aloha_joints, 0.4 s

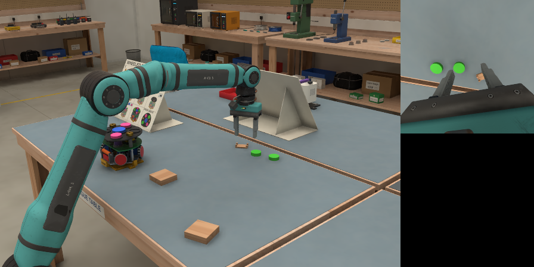R joints -1 26 72 0 82 -29, 913 19 93, 0 1 -100, -51 86 1, 62. Base. Camera -100 -1189 670, 52 78 -34, 82 -57 -4
[-0.021, 0.450, 1.264, 0.006, 1.423, -0.511, 0.57, 0.000, 0.000, 0.000]

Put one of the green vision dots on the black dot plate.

[-0.001, 0.521, 1.207, 0.003, 1.402, -0.530, 0.57, 0.000, 0.000, 0.000]
